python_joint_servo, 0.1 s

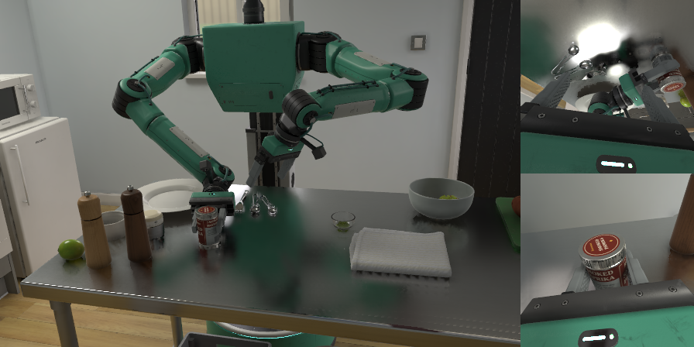R joints 80 6 -122 77 -8 -63 -57, 761 54 47, 96 18 -21, 18 -98 0, 48. L joints 75 43 -78 88 104 -78 -77, 629 174 132, -11 -46 -88, 88 -45 12, 110. Torso joints 727. Camera 1743 466 549, -91 -25 -33, -25 97 -4
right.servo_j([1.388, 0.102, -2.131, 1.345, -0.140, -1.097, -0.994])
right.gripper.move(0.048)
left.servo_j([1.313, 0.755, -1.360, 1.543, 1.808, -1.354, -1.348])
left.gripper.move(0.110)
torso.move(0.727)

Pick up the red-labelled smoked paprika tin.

right.gripper.move(0.038)
left.servo_j([1.425, 0.675, -1.481, 1.507, 1.769, -1.379, -1.515])
